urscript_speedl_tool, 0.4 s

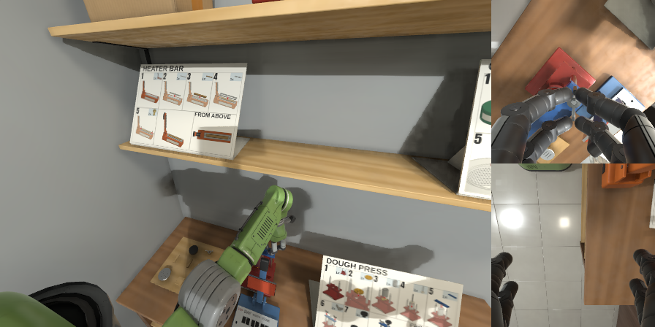R 609 631 -98, 0 100 0, 29 0 96, 126, tips 18 -74 147, 18 74 147, -18 74 147, -18 -74 147. L 106 617 408, 1 100 0, 38 0 -92, 2, tips 18 9 147, 18 -9 146, -18 -8 147, -18 10 147. Base. Camera 864, 0 49 87, 100 0 0

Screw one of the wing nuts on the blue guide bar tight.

speedl(in_tool([0.000, 0.000, 0.000, 0.00, 0.00, 0.00]), a=5) # right
rq_move(0) # right
set_thumb([0.000, 0.000, 0.000]) # right
set_index([0.000, 0.000, 0.000]) # right
set_middle([0.000, 0.000, 0.000]) # right
set_ring([0.000, 0.000, 0.000]) # right
speedl(in_tool([0.002, 0.001, -0.014, 0.01, 0.01, -1.92]), a=5) # left
rq_move(230) # left
set_thumb([0.000, 0.015, 0.001]) # left
set_index([0.000, -0.011, -0.001]) # left
set_middle([0.000, -0.014, 0.000]) # left
set_ring([0.000, 0.012, 0.000]) # left
set_base([0.000, 0.000, 0.000])
